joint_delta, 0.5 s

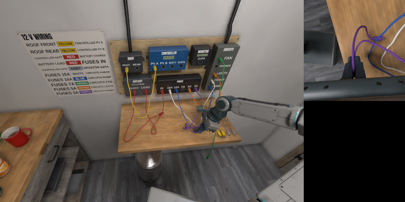R joints 56 60 72 115 -50 53 -61, 505 26 935, -5 30 -95, 98 18 0, 4. Torso joints 560. Base. Head 15 43. Camera 4 171 1577, 71 18 -68, 25 -97 0

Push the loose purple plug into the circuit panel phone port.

R484526456496470473493496 B500500500
